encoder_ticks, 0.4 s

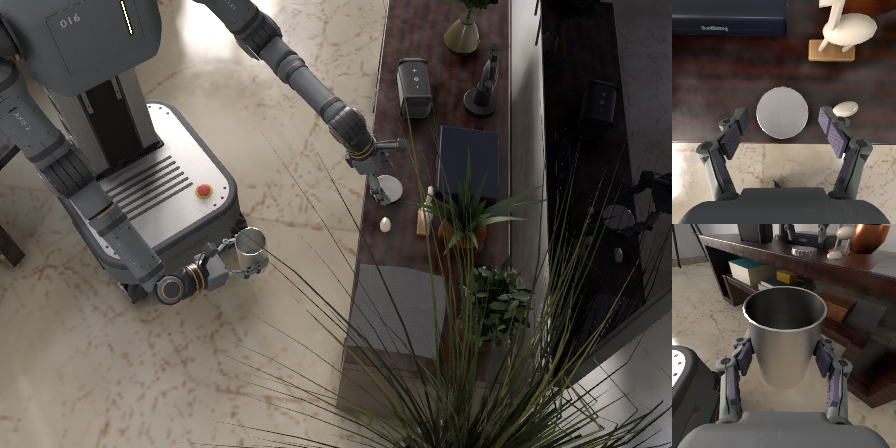R joints 18 -9 36 73 -73 56, 438 90 387, 3 96 -27, 100 -3 0, 68. L joints 2 26 93 6 -76 50, 510 429 462, 33 33 -89, 73 -68 2, 90. Torso joints 410. Camera 1077 -235 1810, -36 32 -88, 61 79 4
2251,1950,2454,2882,1222,2689,68,2075,2344,3102,2114,1188,2617,90,410

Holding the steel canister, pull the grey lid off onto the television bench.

2251,1950,2455,2881,1222,2690,55,2004,2432,3169,2259,1291,2429,44,410
